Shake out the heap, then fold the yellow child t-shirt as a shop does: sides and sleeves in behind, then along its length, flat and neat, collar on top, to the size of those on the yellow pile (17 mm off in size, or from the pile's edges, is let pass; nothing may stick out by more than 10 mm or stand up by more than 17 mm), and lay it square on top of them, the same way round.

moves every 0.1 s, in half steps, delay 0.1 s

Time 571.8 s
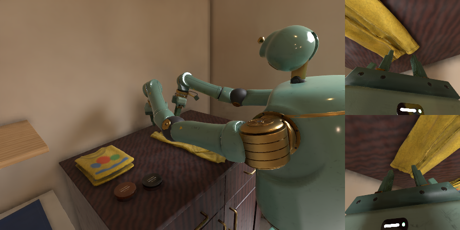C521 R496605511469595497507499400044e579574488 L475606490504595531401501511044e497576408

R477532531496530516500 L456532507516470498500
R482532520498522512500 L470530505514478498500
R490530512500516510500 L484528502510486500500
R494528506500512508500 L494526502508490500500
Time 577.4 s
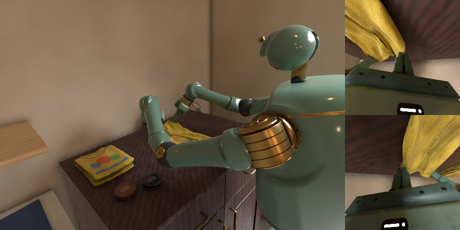C521 R492609513440580502493498400002e591589494 L470609490500580560400503496003e491593394

R512464496504486516500 L504464490516514504500
R518460492502482516500 L510462484516518502500
R522458485500476516500 L518458482516524500500
R524458481498474516500 L520456480516528498500
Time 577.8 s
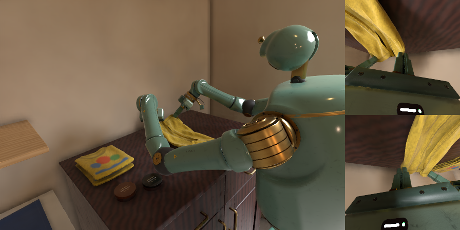C521 R496601512431572497504500400002e597592497 L471602488506572569400500508003e489595389

R524456481496472516500 L522456479516528496500
R524456481496472516500 L521456477516528496500
R524460483498474516500 L520460480514526496500
R516474488498482510500 L512474488510516498500
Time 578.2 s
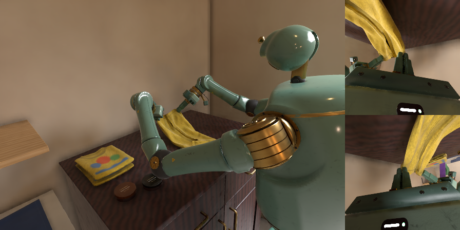C521 R500592509425564482524500403002e602593500 L476593483522564574404500528003e487596385

hold
hold
hold
R516486486498492504500 L516486486502510498500
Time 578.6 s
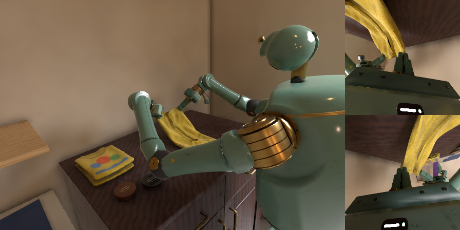C521 R502591508424561477529500404002e603593500 L476591482526561575405500532003e486595384

R529472473496482506500 L529472473506520496500
R537466467496476508500 L535466465508524496500
R535468467496474508500 L535468465510526496500
R535468469496474508500 L533468465510526496500e496502490
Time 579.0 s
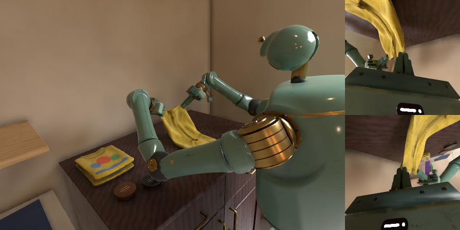C521 R507585502425557467541500409002e606593502 L482585477536557573410500544002e485595382

R535470467496474508500 L535468467508524496500
R537476467496478506500 L535474467504520496500
R535484467498482502500 L535482467502518498500
R535490467500484500500 L535488467500516500500
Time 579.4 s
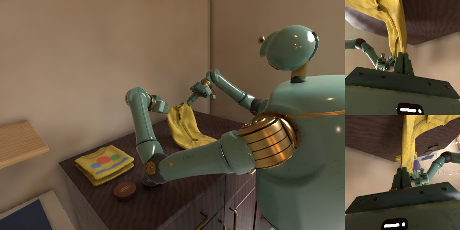C521 R513580497428553455554500416002e610593503 L488580471548553570417500556002e484595379

R533490467500484500500 L535490469500516500500
R535490467500484500500 L533490469500516500500
R535490467500484500500 L533490469500516500500
R533490467500486500500 L533490467498516500500
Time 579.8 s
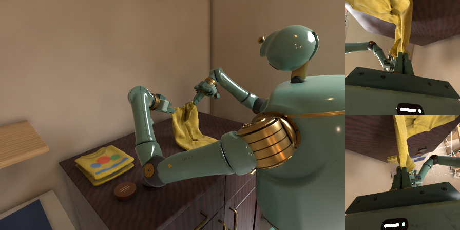C521 R521578490434553446563501423002e613593505 L496578464556553564425499566002e483595376

R531490469500486498500 L531490469498514500500
R522492481 L520492482500510498500
hold
L502500498
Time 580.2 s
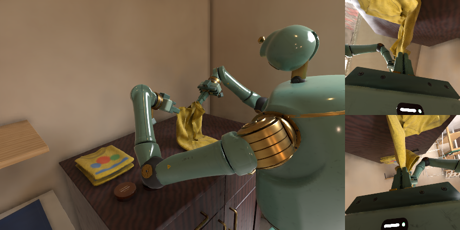C521 R527576485439553442569500428002e617592506 L501576459561553559431500572002e481594373

hold
R500500498
L500498500
hold
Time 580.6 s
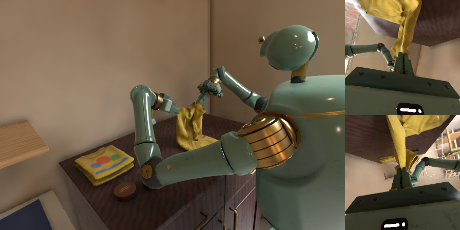C521 R526577485439553442569500428002e616592506 L501577459561553559431500572002e481595373

hold
hold
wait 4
R514502486500492500500 L514502486500506502500e502506498
R527504471500488500500 L527506471498512502500e502508490
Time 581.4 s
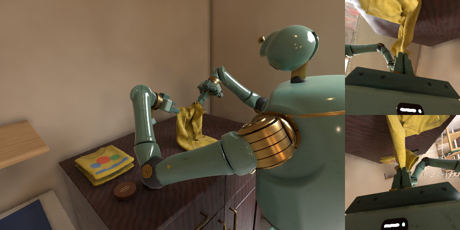C521 R527577485439553441569500428002e616592506 L501577459562553559431500572002e481594373

R535506465502486500500e512510498 L533508465498514502500
R535506465502484498500 L533506465498514502500
R533508467502484498500 L531506465498516502500
R531508467502484498500 L531506465498516502500
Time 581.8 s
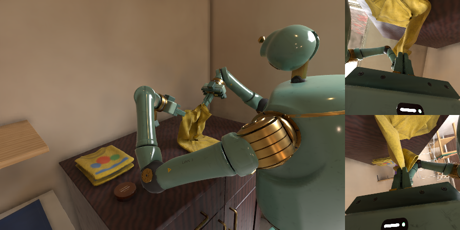C521 R533578478446554436576501435002e619594506 L508578452566554552438500578002e481596370

R533506467502484498500 L533506465498516502500
R533508467502484498500 L531508465498516502500
R531514467504484498500 L529514467498516504500
R527522469506484496500 L529522469496516506500
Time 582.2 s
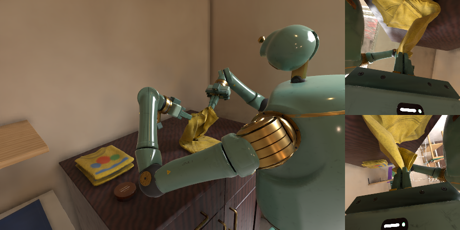C521 R539580472452556432582501443002e622594506 L513580446570556545446500584002e481596367

R527524469506484496500 L527526469496516506500
R527524469508484496500 L525526469496516506500e504510492
R527524469508484496500 L527524469496516508500
R527526469508484496500e502508496 L527524471496516508500
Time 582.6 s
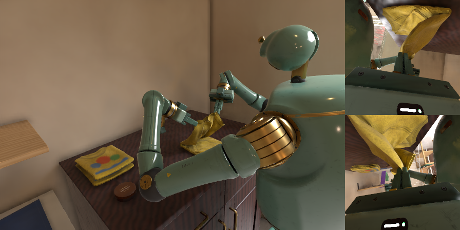C521 R546585465463561430589501454002e624595506 L520586439572560535457500590002e481598364

R527526471508484496500e502510496 L525524471496516508500
R525522473506484496500 L523524471496516508500
R516514482504490496500 L516514482
hold
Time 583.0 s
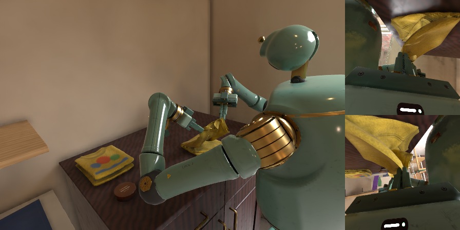C521 R551591459472565429593500464002e625597505 L525591434571565525467500594002e481599362

R502498500
hold
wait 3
L502500498
hold
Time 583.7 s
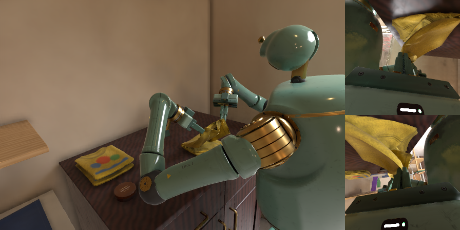C521 R551591459473566430593500464002e625597506 L525591433571566525467500594002e481599362

hold
hold
hold
R506510492504494500500 L506510494498508504500
R512522488508488498500 L512522488498512508500
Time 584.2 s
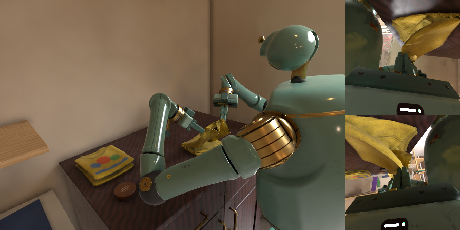C521 R551591459473566430593500464002e625597506 L525591433571566525467500595002e481599362

R516528486510486498500 L516526486498514510500
R516526486512486498500 L516526486498514510500
R516526486512486498500 L516526486498516512500
R516526486512484496500 L514526484496516512500
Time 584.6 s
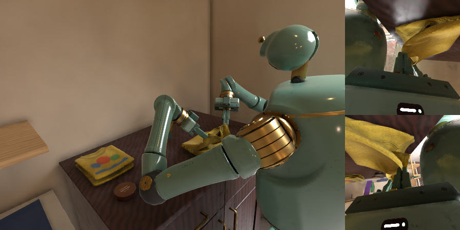C521 R554597456481571433596501474002e624597505 L528597431569571516477499597002e481599362

R516528486510484496500 L514526484496514512500
R514526486510486498500 L514526486498514510500
R514522490510488498500 L512524490498512508500
R512518496508490498500 L510520496498510508500
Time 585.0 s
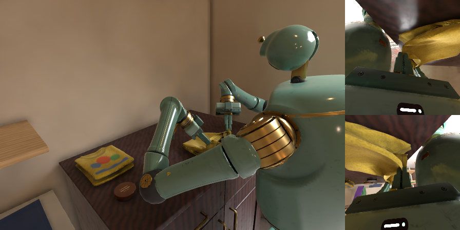C521 R557603453489576436599500484002e623597505 L531602428564576508488500599002e481599363

R510518500506492500500 L510516498500508508500e506508512
R510518500506492500500 L510516498500508508500
R512518498508492500500 L510518498500508508500
R512518498508490500500 L510518498500510508500
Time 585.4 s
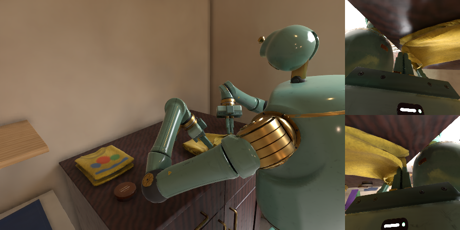C521 R559607453494580440600500490002e623598505 L533606427560580504494500600002e482600365

R510518498508490500500 L510518498500510506500
R510516498508492498500e496506496 L510516498500508506500
R508516498508494498500 L508518498500506506500
R508516498506494500500 L506518498500506508500
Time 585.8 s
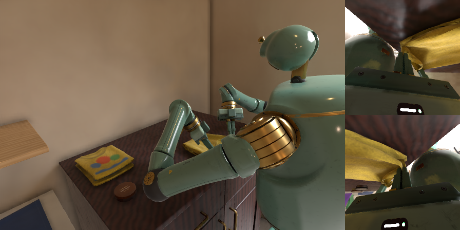C521 R561610453498583444600500496002e623598505 L535610427556583500500500600002e483601367

R506516500506492500500 L506516498500506508500
R506516500506492500500 L506514500500506506500
R506516500508494500500 L506516500500508506500
R506516498506494502500 L504514498500506506500
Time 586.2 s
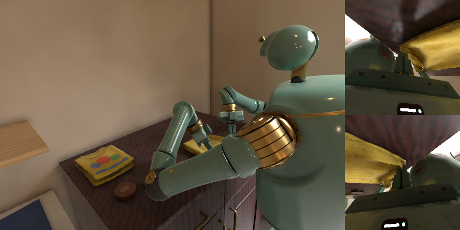C521 R562614453501585448600500501002e623599504 L536614427552585498504500600002e484602368

R504510500504496500500 L504508498500504504500
hold
hold
R500498498
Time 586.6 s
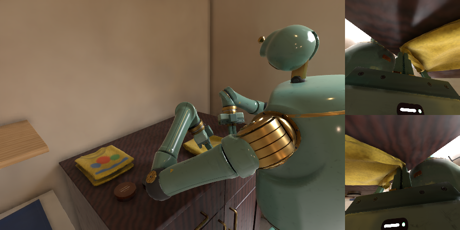C521 R563616453502587450600500504002e623599504 L536616427550586496507500600002e485602369

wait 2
R502504498 L500504500500500502500
R502508498502500502500 L502510498
R502512498 L504512498500500502500
R502510496502500500500 L504510498500500502500
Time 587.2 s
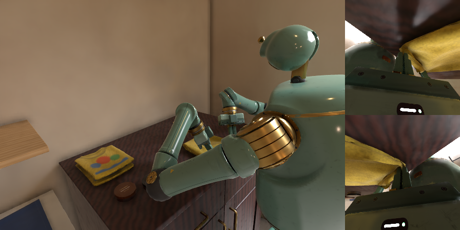C521 R563617452501587451600501504002e623600503 L536617427549587496507500600002e485603369

hold
hold
R500500500 L500500500
hold
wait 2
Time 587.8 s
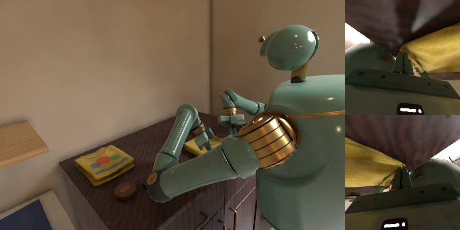C521 R563618452501587451600500503002e623601503 L536618427549587496507500600002e485604369

R502500498500500500524 L502500498500500500524
R504500496 L504500496
R506500496 L504500494
R506500496 L504500494
R508500494500502500500 L506500492e504508496
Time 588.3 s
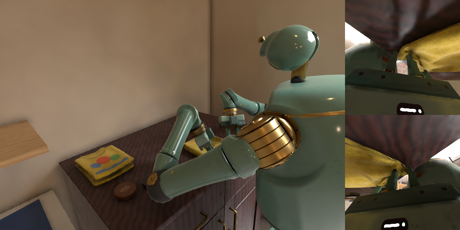C521 R563618452501587451600500503026e624601503 L537618426549587496507500600026e485604369

R510500492 L508500490500498500500
R512500490500502500500 L510500488500496500500
R514500490500504500500 L510500488
R512500490 L512500488500498500500
